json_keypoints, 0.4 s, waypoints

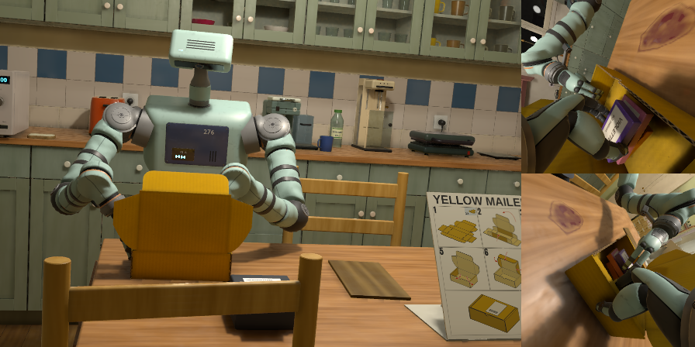R 564 -134 35, 19 2 -98, -9 100 0, 3, tips 15 32 104, 16 48 105, 4 48 104. L 557 4 53, 39 2 -92, -4 100 0, 47, tips 13 -10 104, 18 -69 105, 3 -70 105. Base. Camera 2028 -8 460, -98 11 -14, 10 99 8
{"right": {"points": [541.3, -136.6, 153.0, 565.1, -145.6, 35.2, 562.9, -122.4, 35.3], "thumb": [14.5, 32.4, 103.8], "index": [15.9, 48.3, 105.2], "middle": [3.8, 48.2, 104.2]}, "left": {"points": [510.6, 1.9, 163.7, 556.1, 37.9, 53.4, 558.8, -29.4, 53.1], "thumb": [13.2, -9.7, 104.4], "index": [17.8, -69.2, 105.4], "middle": [3.2, -70.1, 104.9]}, "base": [0.0, 0.0, 0.000]}

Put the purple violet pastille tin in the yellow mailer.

{"right": {"points": [541.3, -135.9, 153.4, 565.0, -143.9, 35.6, 563.2, -123.1, 35.7], "thumb": [18.6, 60.0, 89.0], "index": [16.3, 28.4, 95.3], "middle": [3.3, 39.9, 101.0]}, "left": {"points": [510.3, 2.2, 161.3, 555.9, 43.8, 51.2, 559.0, -34.8, 50.9], "thumb": [13.0, -3.4, 104.5], "index": [17.9, -74.8, 105.4], "middle": [3.2, -74.1, 105.0]}, "base": [0.0, 0.6, 0.000]}
